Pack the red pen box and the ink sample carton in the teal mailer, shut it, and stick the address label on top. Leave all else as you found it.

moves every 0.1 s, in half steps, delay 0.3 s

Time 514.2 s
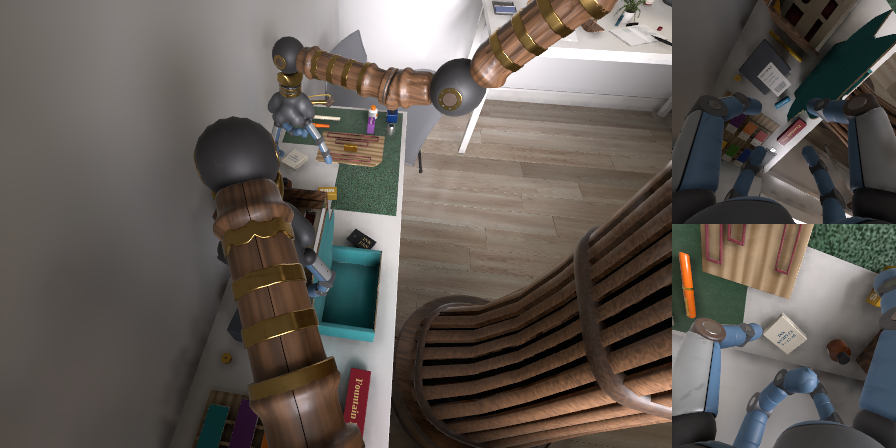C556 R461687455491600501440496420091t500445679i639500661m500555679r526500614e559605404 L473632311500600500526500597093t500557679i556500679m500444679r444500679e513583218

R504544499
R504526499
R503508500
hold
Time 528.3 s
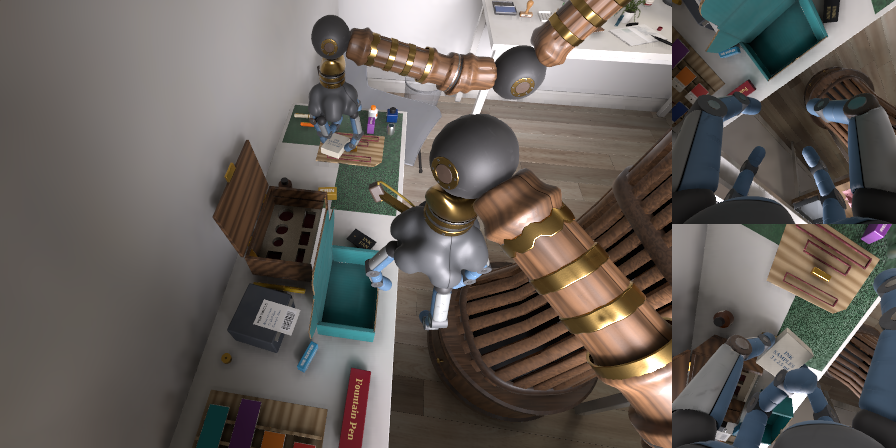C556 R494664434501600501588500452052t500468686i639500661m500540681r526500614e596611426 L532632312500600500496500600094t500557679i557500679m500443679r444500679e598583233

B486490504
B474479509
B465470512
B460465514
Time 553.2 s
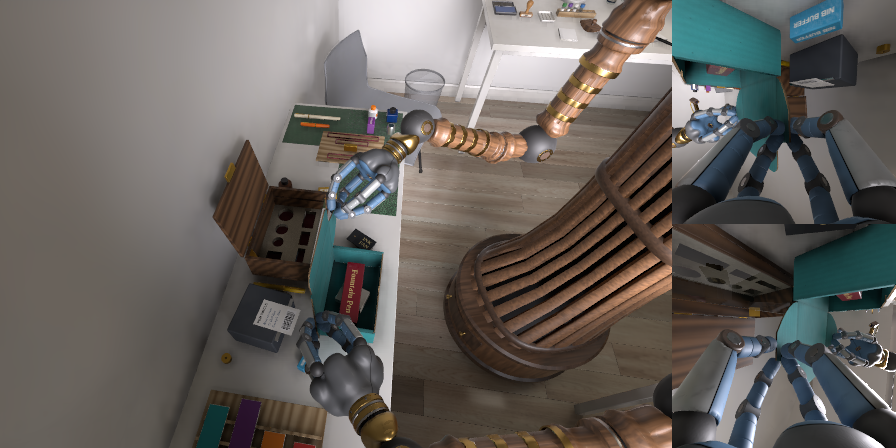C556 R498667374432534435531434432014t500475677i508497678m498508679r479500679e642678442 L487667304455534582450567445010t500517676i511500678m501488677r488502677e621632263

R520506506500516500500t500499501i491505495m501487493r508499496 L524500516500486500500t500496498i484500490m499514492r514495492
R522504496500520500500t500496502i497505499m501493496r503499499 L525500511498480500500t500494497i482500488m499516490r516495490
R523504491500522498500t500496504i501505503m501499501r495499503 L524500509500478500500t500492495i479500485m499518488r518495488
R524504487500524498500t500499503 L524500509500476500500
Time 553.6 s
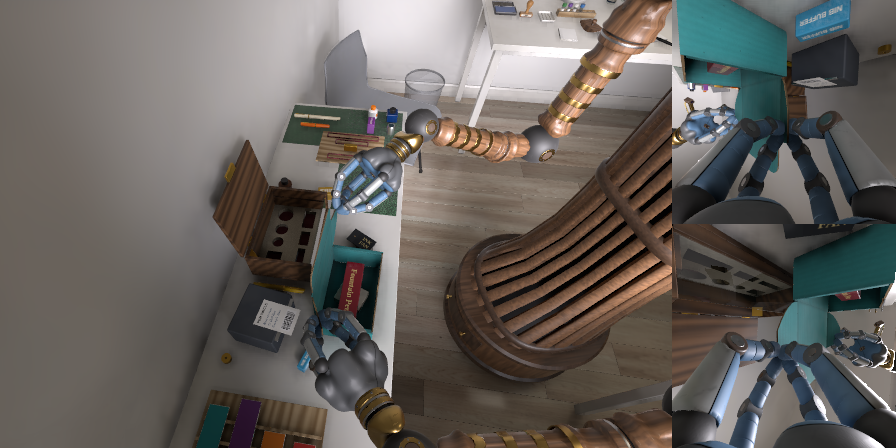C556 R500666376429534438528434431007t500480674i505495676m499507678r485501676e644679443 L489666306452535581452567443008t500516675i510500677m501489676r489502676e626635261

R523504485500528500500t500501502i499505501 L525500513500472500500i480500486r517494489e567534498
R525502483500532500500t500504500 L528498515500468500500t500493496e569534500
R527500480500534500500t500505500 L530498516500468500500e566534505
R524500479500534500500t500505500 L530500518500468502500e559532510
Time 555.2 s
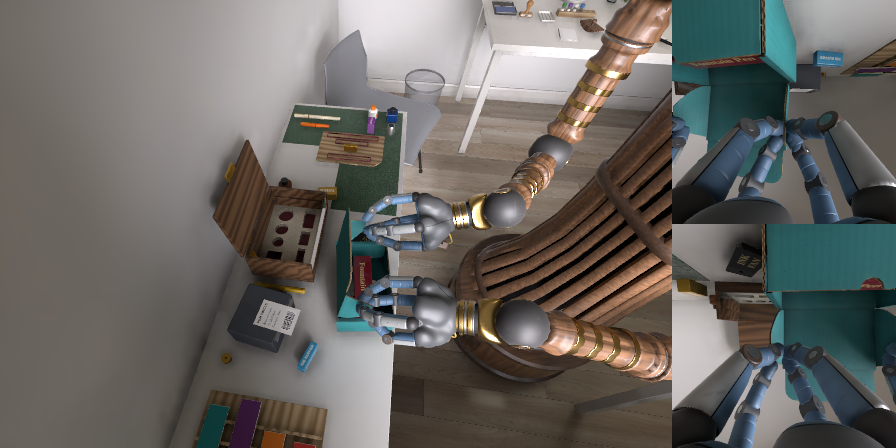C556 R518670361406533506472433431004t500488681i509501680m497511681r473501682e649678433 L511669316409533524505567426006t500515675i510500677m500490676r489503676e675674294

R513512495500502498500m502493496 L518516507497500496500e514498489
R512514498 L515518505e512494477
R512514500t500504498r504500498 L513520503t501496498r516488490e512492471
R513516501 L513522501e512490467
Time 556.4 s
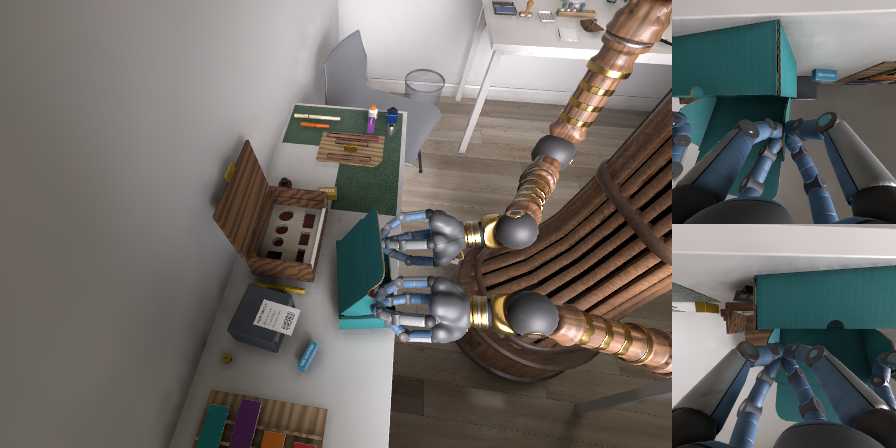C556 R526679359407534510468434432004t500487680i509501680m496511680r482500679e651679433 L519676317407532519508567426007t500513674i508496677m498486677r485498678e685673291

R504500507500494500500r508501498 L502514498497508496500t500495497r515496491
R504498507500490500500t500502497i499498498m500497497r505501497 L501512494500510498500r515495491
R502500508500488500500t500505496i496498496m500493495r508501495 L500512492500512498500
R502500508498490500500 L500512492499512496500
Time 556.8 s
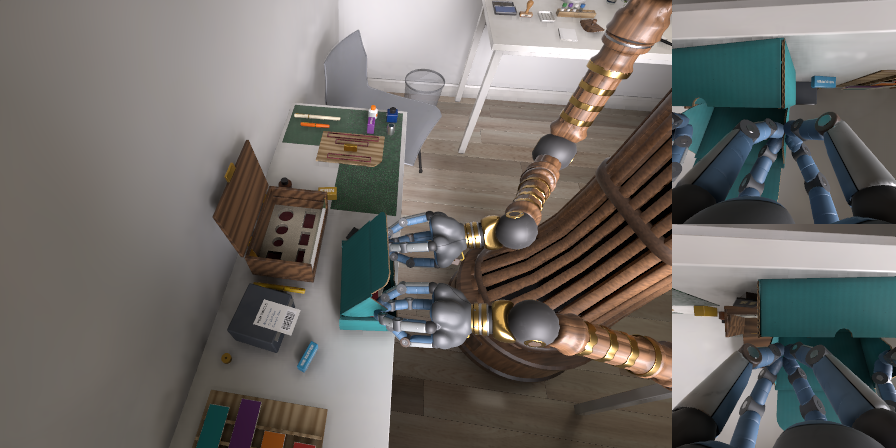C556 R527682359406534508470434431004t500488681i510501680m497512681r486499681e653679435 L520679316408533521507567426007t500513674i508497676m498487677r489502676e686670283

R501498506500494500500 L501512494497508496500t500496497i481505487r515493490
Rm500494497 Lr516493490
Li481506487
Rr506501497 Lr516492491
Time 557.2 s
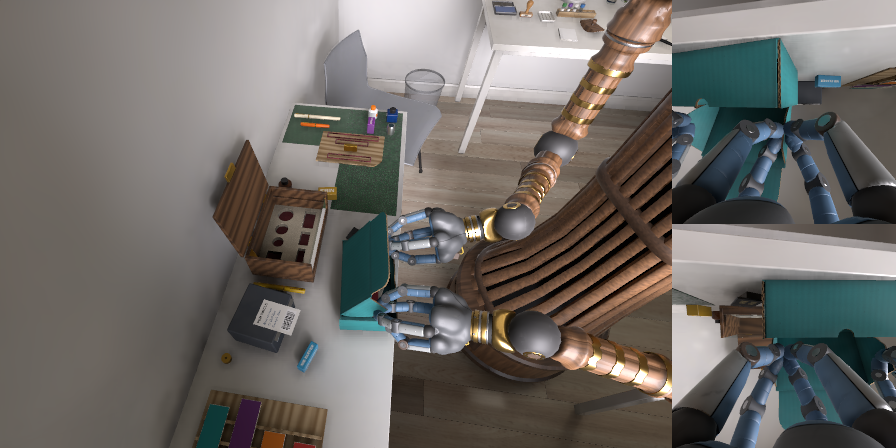C556 R527682360406534501475434430003t500489679i510501678m497511680r488499680e656680439 L520679315410533528501567426007t500512673i508496676m498486677r489502676e684663272

Rt500504498 Li481507487
Li481507486r516491491
Ri496497498r506500497
Li480508486r515490490
Rm500495497
Ri496498498 Li480509486
Rt500504497 Lr515489491
Rr505501497 Lr515488491
hold
Rm501495497 Lr515487491
Li480510486
Rt500504498
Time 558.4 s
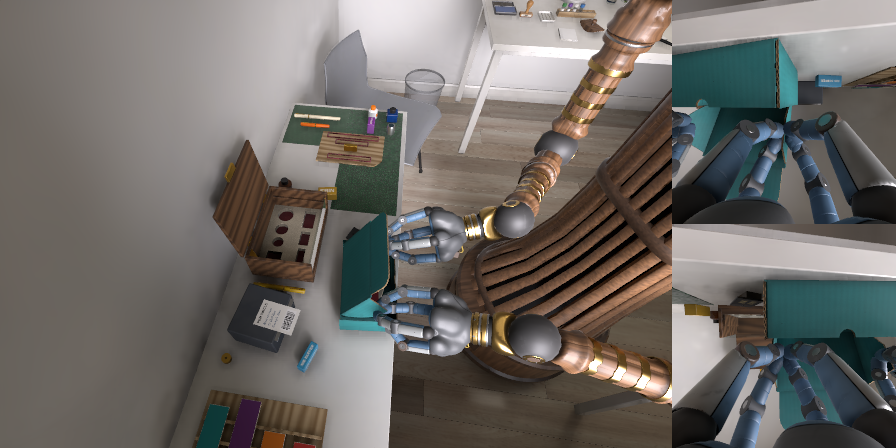C556 R527681360406534500476434429004t500488679i510501678m498511679r488499679e656680440 L520679315410533529501567425007t500512673i508496676m498486677r488502676e684662270

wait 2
Ri497498498
Rr504502497 Lm503521487
hold
Rm500496497 Li480511485
hold
Rt500503498 Lt501495497m502521487
hold
Lt501495497
Lt501495497i480512485m503521487
Lt501495497
Lt501495497
Lt501495497
Lt501495497
Rm501496498
Lt501495497
Lt501495497m504521486
Lt501495497
Lt501495497m502521487
Lt501495497i479513484
Lt501495497r516487490
Lt501495497m503521487
Lt501495497
Lt501495497
Lt501495497
Rr503502498 Lt501495497
Lt501495497
Lt501495497
Lt501495497m504521487
Lt501495497
Ri497497498 Lt501495497
Rt500503498 Lt501495496m502521487
Lt502495496
Lt502495497
Lt502495497m503521487
Lt502495497
Lt502495497
Rt500503498 Lt502495497
Lt502495497
Ri498498499 Lt502495497
Lt502495497
Lt502495497r515487490
Lt502495497m503521486
Lt502495497
Lt502495497m502521487r516487490
Lt502495497
Lt502495497
Lt502495497
Lt502495497
Lt502495497
Lt502495497m503521487r515487491
Lt502495498
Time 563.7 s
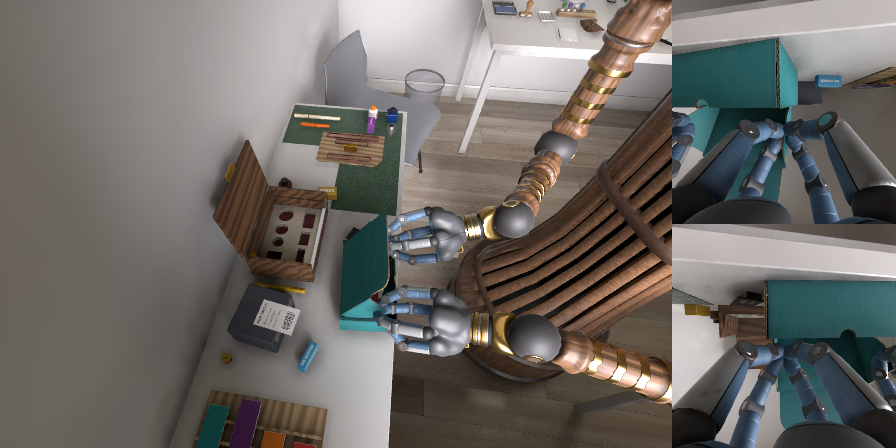C556 R527681360406534500476434429005t500487678i510500678m498512679r488499678e656680440 L520679315410533529501567425006t500512673i508497676m497486677r488502677e684663270

Lt502495498i480513485
Lt502495497
Lt502495497m503521486
Lt502495497
Lt502495497m503522486
Lt502495497
Rr503501499 Lt502495497
Lt502495497
Lt502495497
Rt500503498 Lt502495497
Lt502495497i480514485
Lt502495497
Lt502495497
Lt502495497
Lt502495497m504522486r514487492
Lt502495497
Lt502495497
Lt502495497m502520487r515487491
Lt503495496
Lt503495496
Lt503495497
Lt503495497
Lt503495497
Lt503495497m502521487
Lt503495497
Lt502495497
Lt502495497
Lt502495497
Lt502495497i480513485
Lt502495497
Lt502495497
Lt502495497m503521486
Lt502495497
Lt502495497
Lt502495497
Rm500496498 Lt502495497
Lt502495497
Lt502495497
Lt502495497
Lt502495497
Lt502495497m503522486r514487491
Lt502495497
Lt502495497
Lt502495497
Lt502495497
Lt502495497
Lt502495497m504522485
Lt502495497
Lt503495497m502520487r515487491
Lt503495497
Lt503495497
Lt503495497
Lt503495497
Lt503495497
Lt503495497m502521487
Lt503495497
Lt503495497
Lt503495497
Ri497498498 Lt503495497
Lt503495497
Lt503495497
Lt503495497
R506496501t500499499i502498500m500500499r499501499 L500510500t503495497m503521486
R515490501t500490500i512498501m500511500r490501500 L500508500t503495497
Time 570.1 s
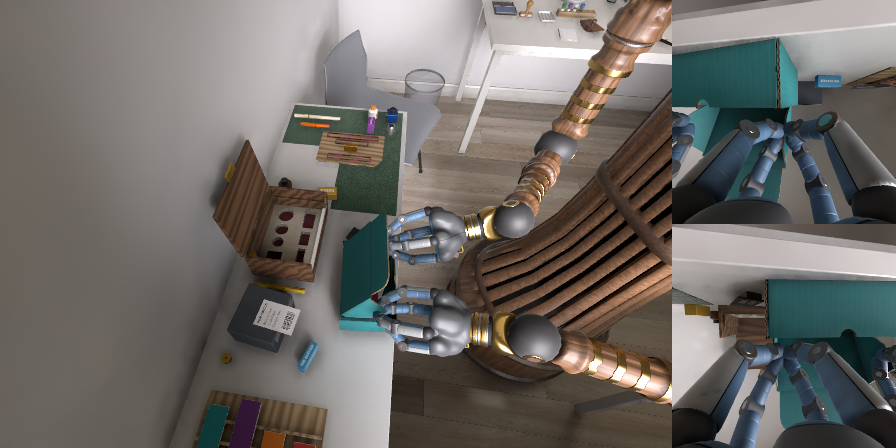C556 R527681360406534500476434429005t500487678i510500677m498512679r488499678e656680440 L520679315410533529501567425006t500512672i508497676m497487677r488502677e684663270

R521486502t500482501i520499502m500519501r483502501 Lt503495497
R523486503t500484501m500518501r483502502 L502506500t503495497
R516486507500496500500t500492500i511501501m501511501r485501502 L502504498t503495497
R508486511500492500500t500499500i504501500m501504500 L502502498t503495497
R503488514498490500500t500501500i500501500m501500500 Lt502495497
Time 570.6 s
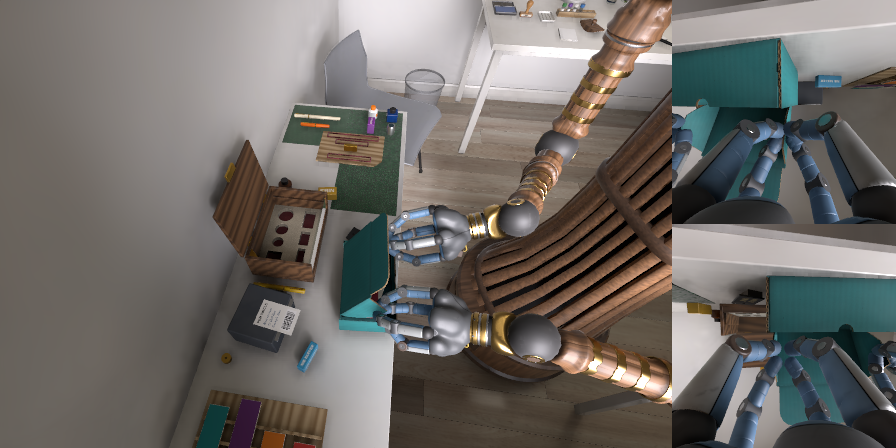C556 R530680360406535500476434429024t500477678i520498678m498520678r482499677e657680440 L520679315410534529501567425006t500512672i508497676m498487677r488502677e684663270

R499488515498490500500t500502500r501500500 Lt502494497r514487491
R493488514500492502500m500499500r503500500 Lt502494497
R488492511500494502500i499500500m500499500r504500500 Lt502494497
R483496508t500501500m500499500 Lt502494497r514487492
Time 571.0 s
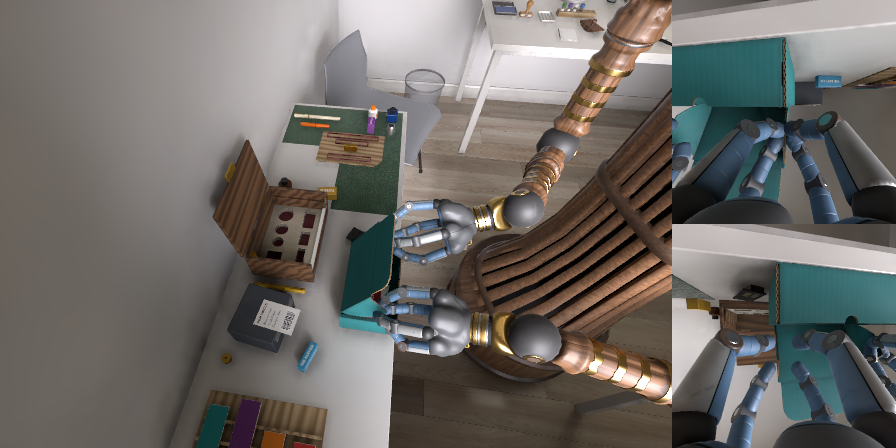C556 R532677361406535496479434428042t500469679i530499679m499531679r468500679e660681444 L520679315411534529501566425006t500513673i508498676m498487677r488502677e684662270

R481498506 Lt502494496
R480498502m500499500 Lt502494496
R478498502t500501500i499501500m501499500r501500500 Lt502494496
R480500504 Lt502494497
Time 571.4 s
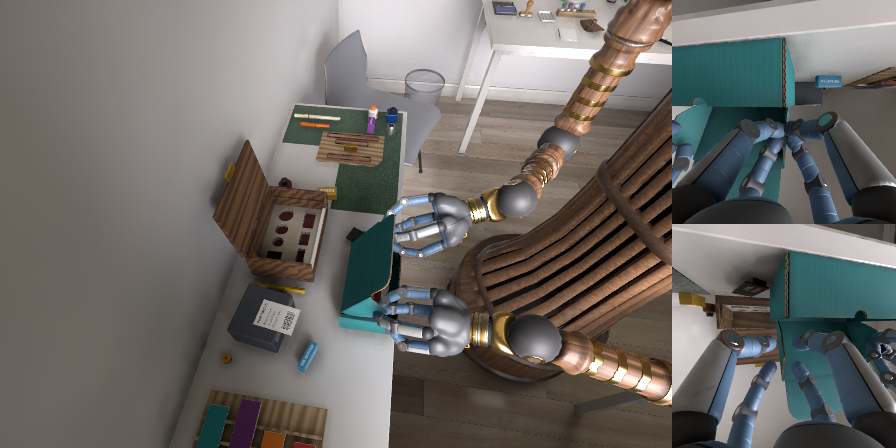C556 R529675363406534491483434427039t500471679i529499679m499529679r471500679e660681445 L520679315411534529501566425006t500513673i508498676m498487677r488502677e684662269

R484500503 Lt502494497
R490498502m500499500 Lt502494497m503521486
Lt502494496
Lt502494496
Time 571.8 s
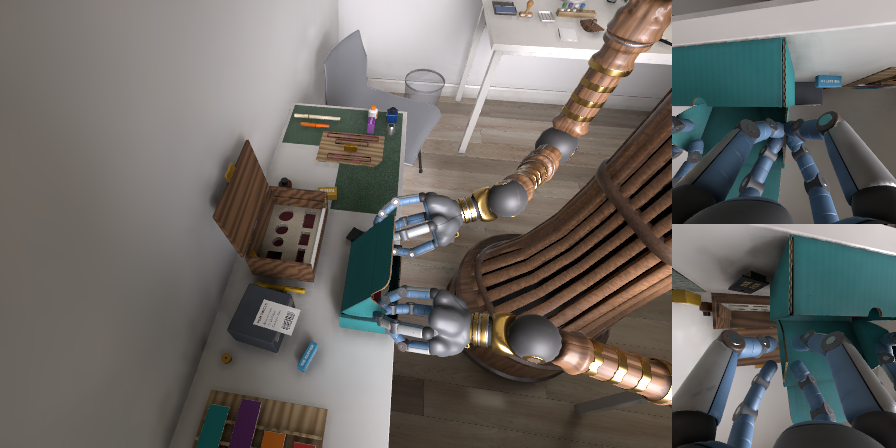C556 R524676363406534491483434427037t500472679i528500679m500529679r472500679e658680443 L520679315411534529501566425006t500513673i508498676m498487677r488502677e684662269

Lt502494496
Lt502494497
Lt502494497
R504500501t500504500i495500500m500496500r505500500 Lt502494497
R508500500500504500500m500495500r506500500 Lt502494496
R514500499500508500500t500504500i494500500m500495500r506500500 Lt502494496
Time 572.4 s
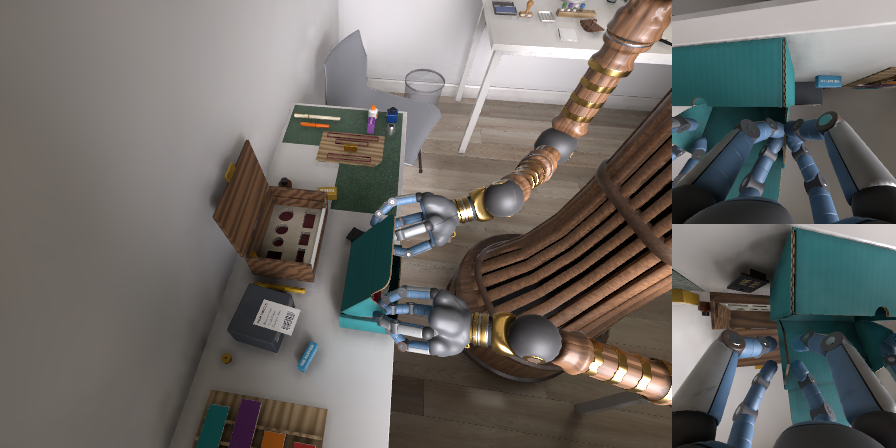C556 R522675363406534491483434427036t500472679i528500679m500528679r472500679e657680443 L520679315411534529501566425006t500513673i508498676m498487677r488502677e684662269

R516498497500508500500t500504501i494500500m500495500r506500500 Lt502494497r513487492
R516500497500508500500t500504501i494500500m500495500r506500500 Lt502494497
R514500499500508500500t500505500i494500500m500495500r506500500 Lt502494497
R512500500500506500500t500506499i494500499m500494499r507500499 Lt502494497m504521486
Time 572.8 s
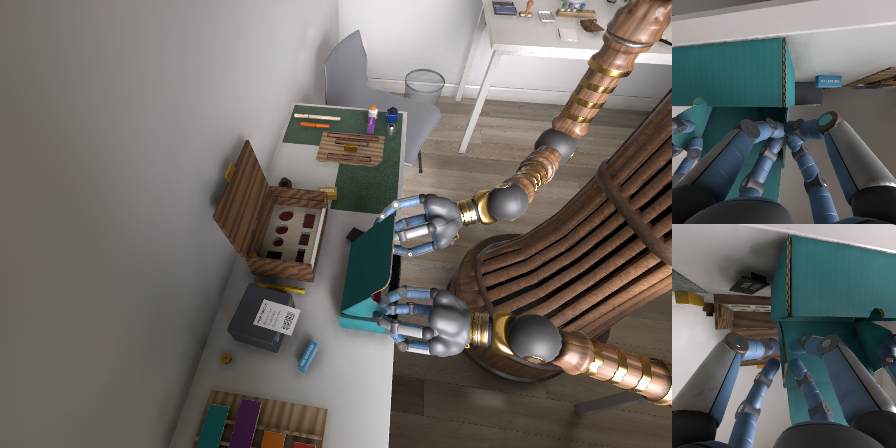C556 R524676363406534494480434428027t500477679i523500679m500523679r478500679e657680442 L520679315411534529501566425006t500513673i508498676m498487677r488502677e684662269

Rt500506500i494500500m500494500r501500499 L502502500t502494497
Rt500501500i494500500m500495500 Lt502494496m502519488r514487491
Ri494500500m500495500 Lt502494496
Rt500498499i493500499m500494499 Lt502494496
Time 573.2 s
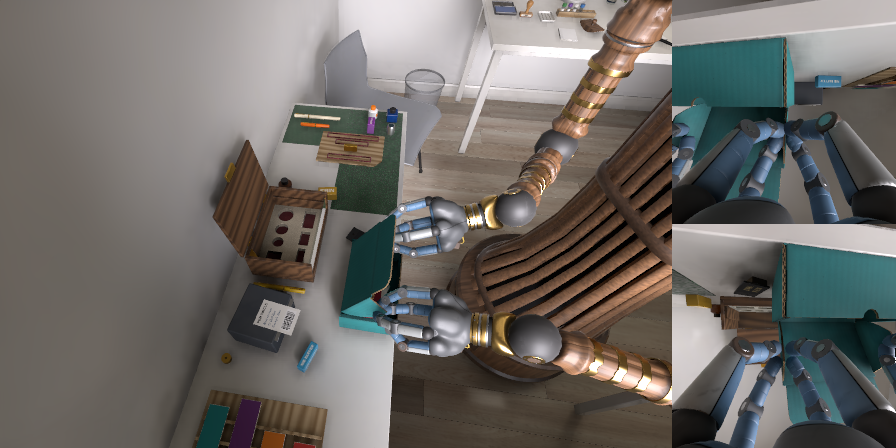C556 R527676362406534499477434429014t500483679i516500679m500517679r483500680e657680441 L520679315411534529501566425006t500513673i508498676m498487677r488502677e684662269

Ri498500499m500494500 Lt503494497m501520488
R500498500m500493500 L503500504500498500500t503494497
R500496498500504500500t500506498i490500495m500492495r507501497 L502498508500494500500t503494496m501520487
R499494496500508500500t500512494i481501489m500484488r516501491 L502496512500492498500t503493496i479511485
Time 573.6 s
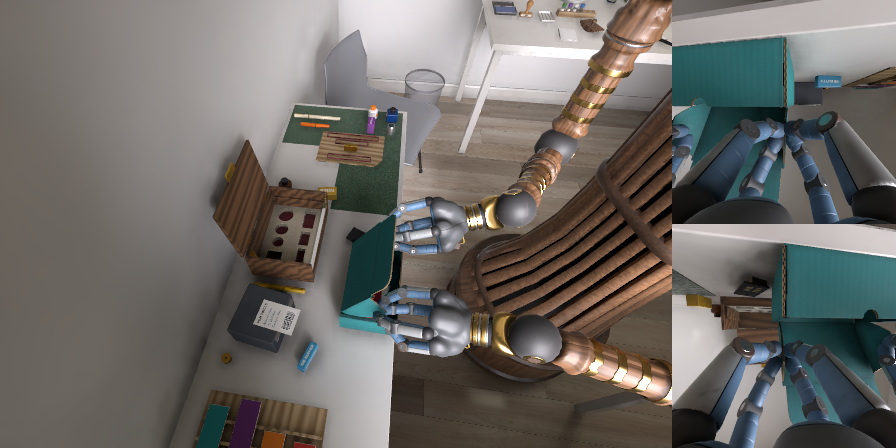C556 R527676362406534499477434429010t500482679i511500681m500512680r483500679e657680441 L520679315411534529501566425006t500513673i508498676m498487677r488502677e684662269

R496494493500510500500t500516491i474501484m501478483r522501487 L503494516498490498500t502493496
R496494491498510500500t500515491i474500483m501477483r522502486 L504492518498490500500t502494496m502519487
R496492493498510500500r519504488 L504492518500490500500t502494496
R499494494500508500500r519506488 L503494514500492500500t502494497e501516535
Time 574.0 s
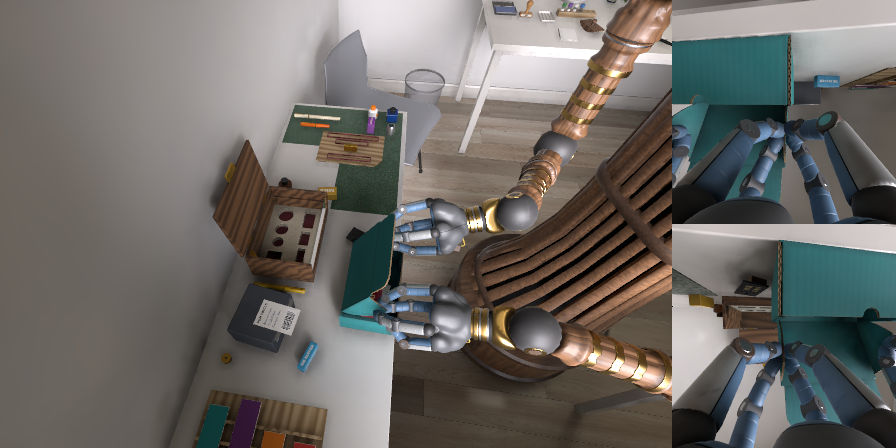C556 R527676362406534502475434429007t500484678i510499680m499510680r484499678e655680439 L520679316410534526504567426006t500513673i508498676m498488677r488502677e685666275

Ri476498483 L502496510t502494497e498506511
Lt502494497e498502500
Lt502494496
Ri476497484r519508488 Lt502493496i480511485
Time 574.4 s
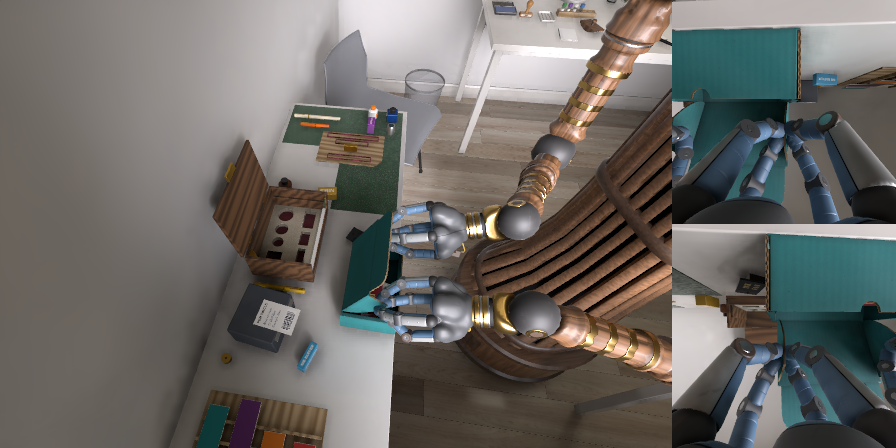C556 R526675361406534509469434432005t500486677i508501679m497510679r487496677e652679434 L520677318408534519510567426006t500513673i508498676m497488677r488503677e686671286

Lt502494496
R500500498500496500500i476496484r519509488 L501500506498498500500t502494497e495498495
L499500506t502494497e492496491
R500500498i475495483r519510488 L499502506500500500500t502494497e491492486
R498502498 L499502504500502498500t502493496e490492484
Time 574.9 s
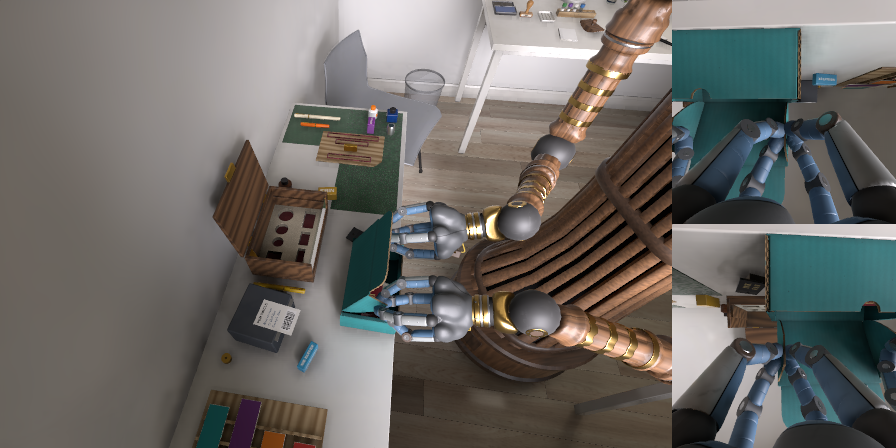C556 R525675360407534509469434432004t500486677i508501679m497510679r486496677e652679434 L520677318408535518510566426006t500513673i508498676m497488677r488503677e686671286

R498504498 L498502502t502493496e489494488
R500506498 L498504502498500498500t502493496e490496492
R500506498t500512493i475494483r519512488 L498506502497500496500t502493496e489498494
R498508500 L499506504t502493496e489498496
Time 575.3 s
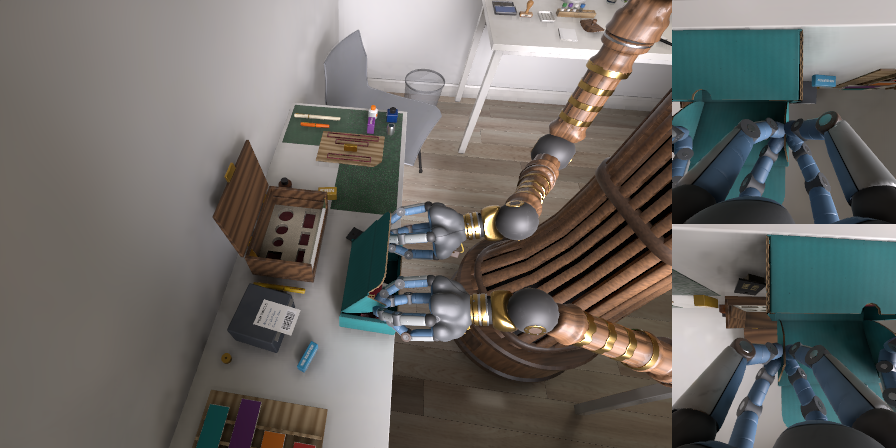C556 R525675360407535508469434432004t500486677i508501679m497510679r486496677e652679434 L520678318408536517512566426005t500513673i508498676m497488677r488503677e685670284

R498512500 L499508504499502496500t502493496e489498496
R498514500i475493483r519512488 L498510502499502494500t502493496
R500514500 L498510502t502493496
R500516500i475492483m503476484r518513488 L498510502497502496500t502493496
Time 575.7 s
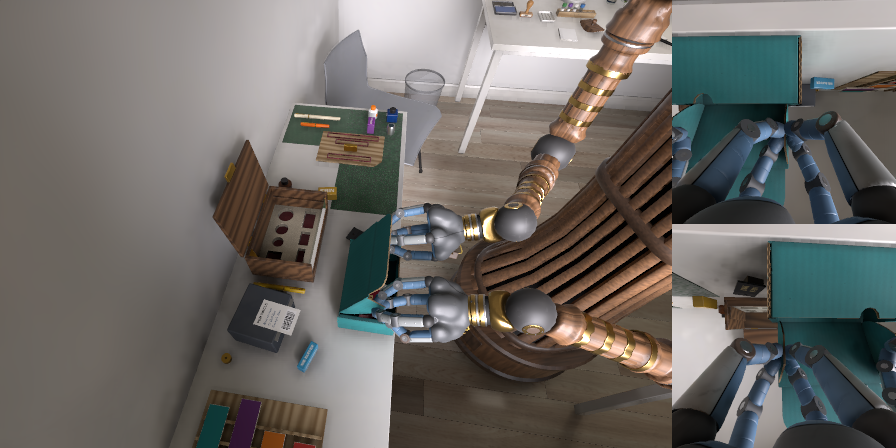C556 R524676360406534508470434432005t500486677i508501679m497510679r486497677e652679434 L519679317409537517513566426005t500513673i508499676m497488676r488503677e683670283

R498518500500496498500 L501512504497502495500t502493496
R498518502 L500512502499502494500t502493496
R501516504500496498500i475491482r518514489 L500508502499504496500t502493496
R501512504500496498500 L500506502497506496500t502493496
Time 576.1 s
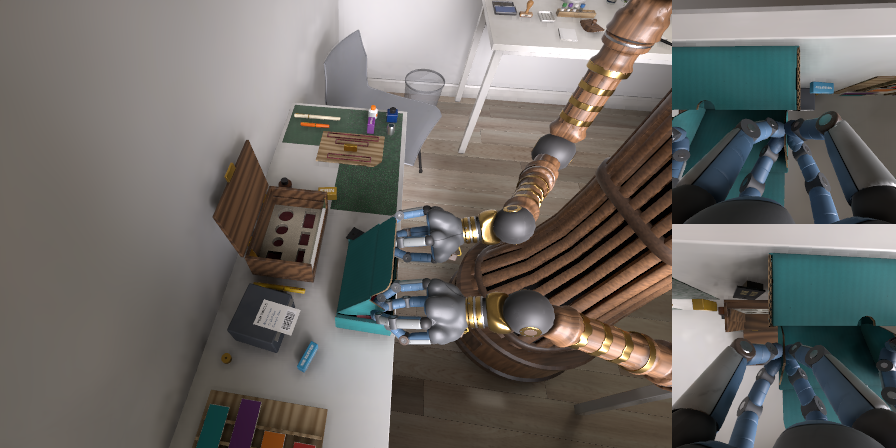C556 R524678360406533508470433431004t500486677i508501679m498510678r487497677e652679435 L519681317410540517515565425005t500513673i508499676m497489676r487503677e682670282

R499508504500494498500 L500504502498506498500t502493496
R499508506500490498500 L500502502500510498500t502493495
R500508508499486496500 L500502500500514498500t502493495m501518489r516486490
R499506506499486496500 L500500498498512498500t502493495m502517489r515486490
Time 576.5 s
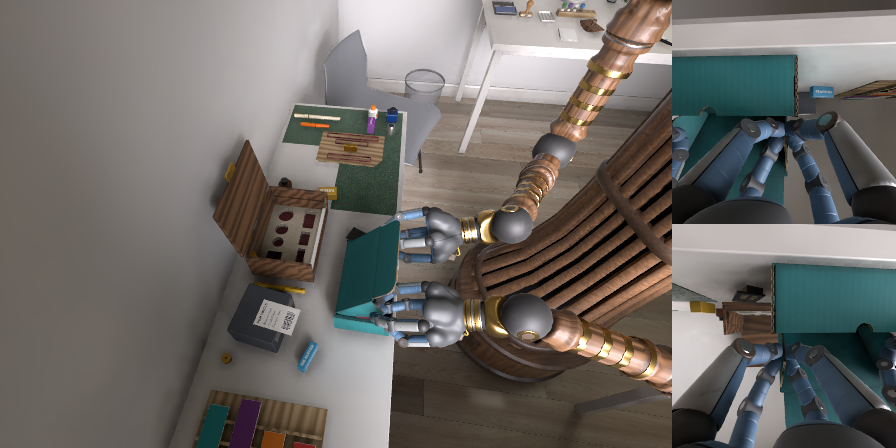C556 R524680360406533506472433431004t500486677i509501679m498510678r487497677e653679436 L519683316411542519514564425005t500513674i508500676m498489676r487503677e681668280

R499506504500492498500t501512493i474490482r517514490 L500498500498508498500t502493496r516486490
Lt502493496i480508485
Lt502493496m501518489
Lt502493496
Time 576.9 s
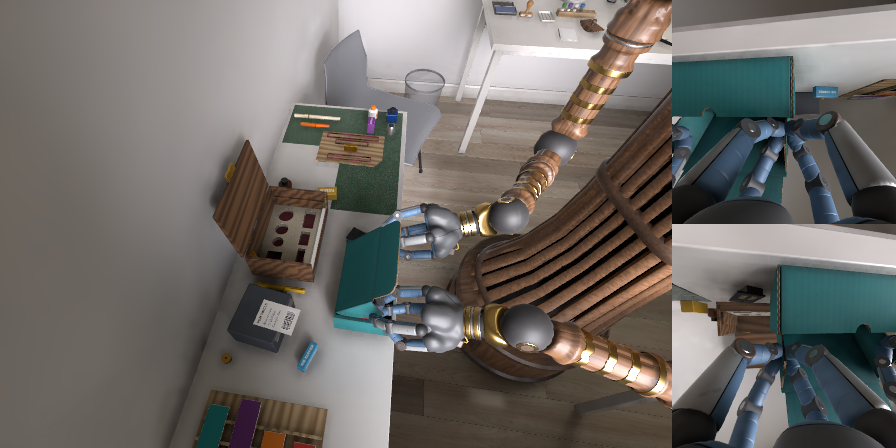C556 R524680361406533498478433429004t500486677i509500679m499510678r487497677e656680440 L518683316413542525509564424005t500513673i508500676m498489676r487503677e680663271

Rt500507496i483493490m501485491r510509494 Lt502493495
Rt500501499i497499498m500497498r502502499 Lt502493495m502518488
R500504502t500499500i501500500m500501500r499500500 Lt502493496
Rt500498500i501500500m500501500r498500500 Lt502493496i480507485
Rt500498500i501499499m500501499r498500500 Lt502493496
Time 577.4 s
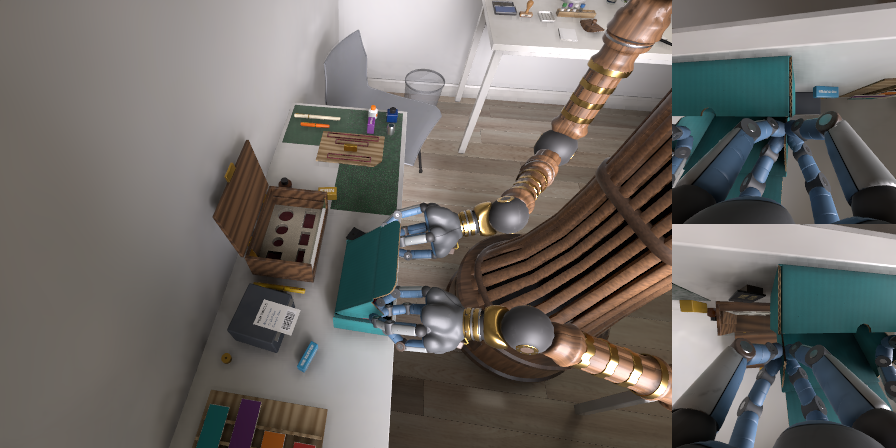C556 R524680361406533498478433429005t500486677i509500679m499511679r487497677e656680440 L518683315413542526509564424005t500513673i508500676m498490676r487503677e679662269

R500502502t500497500i502499499m500501499r498500500 L503500504t502493496
Rt500492500i511499499m501509499r492501500 Lt502493496
Rt500490501i516499499m501510500r489503501 Lt502493496
Rt500490501i511500500m501509501r488504502 Lt502493496i480506486
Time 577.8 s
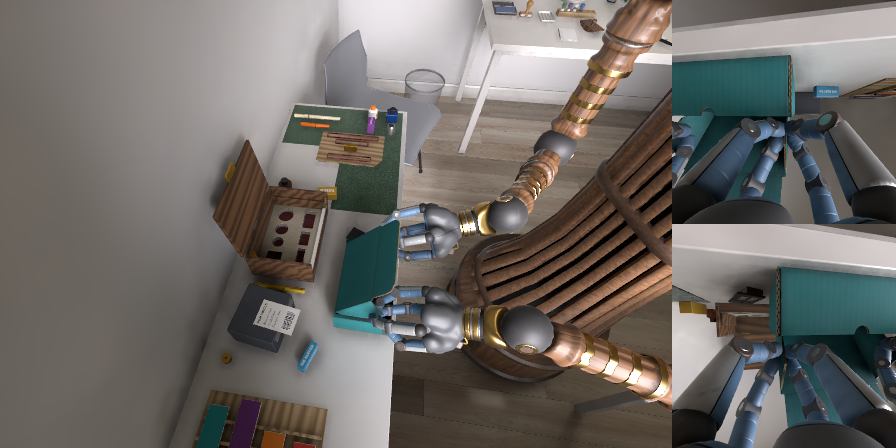C556 R524681361406534498478433429010t500484678i511501680m498513679r485497677e656680440 L518683316413542526509564424005t500513673i508500676m498490676r487503677e679662269

Rt500496501i505500501r493503502 Lt502493496
Rt500502500m501502500r500501501 Lt502493496
Rt500504500r504500500 Lt502494496
R502496502 Lt502494496
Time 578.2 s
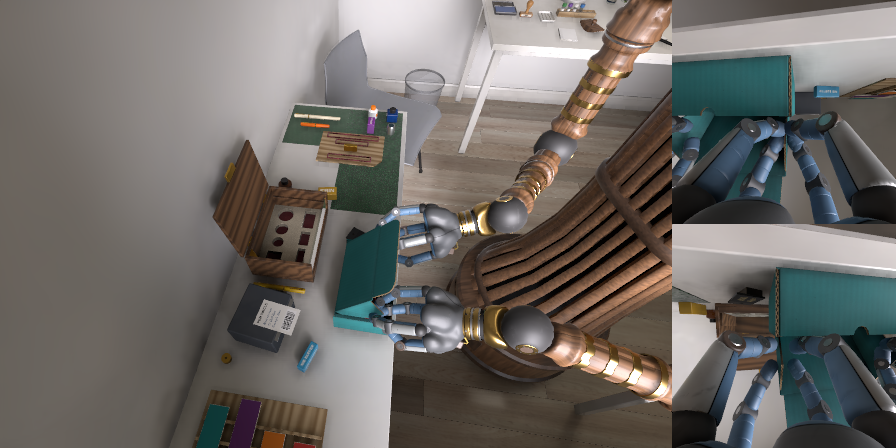C556 R524681361406534498478433429031t500472678i523500678m499523679r473500678e656680440 L518683316413542526508564424004t500513673i508500676m498489676r487503677e679662269

Rt500502500 Lt502494496i480505486r515486491
R502496502 Lt502494496m502519487
R500496502r501500500 Lt502494497
R500494502 Lt502494497
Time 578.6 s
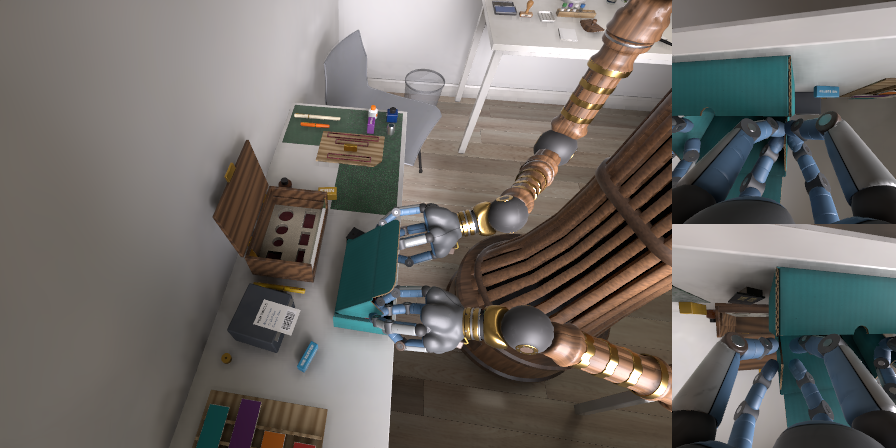C556 R524681361406534498478433429029t500476679i524500679m500524679r475500679e656680440 L518683316413542526508564424005t500513673i508500676m498489676r487503677e679662269

R503492504r501500500 Lt502494496
R507492503 Lt502494496
R518492498 Lt502494496
R532488497500496500500 Lt502494496i480504486
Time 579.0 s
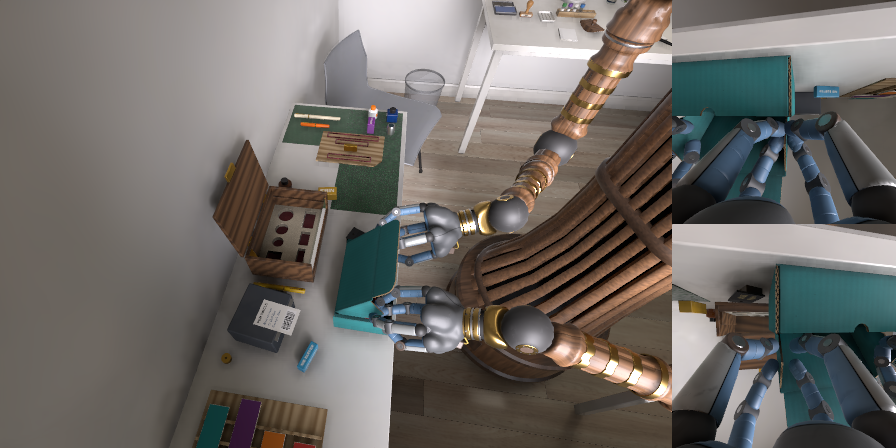C556 R524680361406534498478434429028t500476679i524500679m500524679r476500679e656680440 L518683316413542526508564424005t500513673i508500676m498489676r487502677e679662269

R546486497500488500500 Lt502494496
R554488505500484500500 Lt502494496m502518488
R551492528500486500500 Lt502494497
R540492555500488500500 Lt502494497r515487491
